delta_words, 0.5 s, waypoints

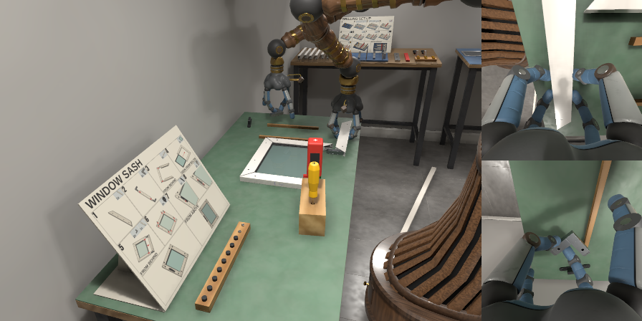R 142 591 1653, 0 100 0, -87 0 -49, 13, tips 0 -16 178, 116 0 177, 0 16 178, -117 0 176. L 406 636 1426, -1 100 -2, -91 -2 -41, 49, tips 0 36 178, 35 -3 177, 3 -33 176, -36 3 176. Base. Camera 653, -3 46 89, 100 6 0

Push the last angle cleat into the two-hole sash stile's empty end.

R right 22 ccw 39 close 13t500512493i501500499m500482489r500500500 L left 1 down 2 near 1 tipnear 1 close 15t500486493i484515492m487516493r515486493 B500500500
